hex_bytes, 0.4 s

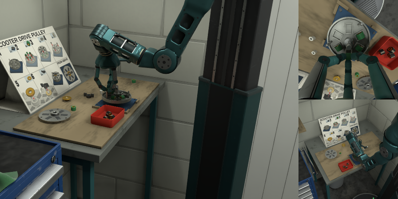R -143 508 1374, 0 100 0, -30 0 -95, 11, tips 0 -15 152, 14 8 152, -9 5 151. Base. Camera 594, 2 37 93, 100 -6 0

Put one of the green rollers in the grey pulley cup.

8058008C08008027F4FFF800800800800800800800800800800800800
